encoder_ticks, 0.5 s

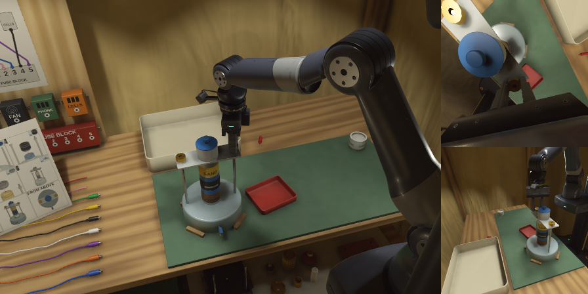R joints -32 45 63 0 72 -38, 525 290 1060, 0 0 -100, 94 -34 0, 26. Torso joints 582. Base. Camera -299 498 1761, 75 -16 -64, -24 -97 -5
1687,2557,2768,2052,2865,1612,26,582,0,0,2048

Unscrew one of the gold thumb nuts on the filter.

1687,2559,2765,2049,2869,889,20,582,0,0,2048
